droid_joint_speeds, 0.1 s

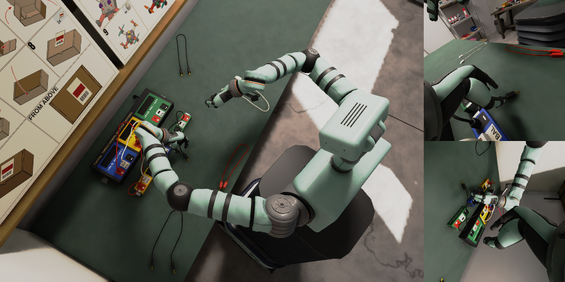R joints 75 36 -53 108 -148 74 141, 520 40 213, 64 0 -77, 0 100 0, 10, tips 12 23 105, 13 56 106, 6 36 62. L joints 75 50 -77 60 -80 101 76, 497 215 56, -37 5 -93, 12 99 1, 13, tips 13 -21 104, 13 -57 105, 5 -37 62. Torso joints 261. Base. Camera 160 547 1333, 20 -32 -93, -73 -68 8

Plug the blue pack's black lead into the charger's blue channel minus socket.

[0.00, 0.00, 0.00, 0.00, 0.00, 0.00, 0.00, 0.87, 0.000, 0.000, 0.000, 0.000, 0.000, 0.000, 0.000, 0.000, 0.000, -0.21, 0.03, 0.05, 0.11, 0.06, -0.17, -0.02, 0.84, 0.000, 0.000, 0.000, 0.000, 0.000, 0.000, 0.000, 0.000, 0.000, 0.000, 0.000, 0.000, 0.00]
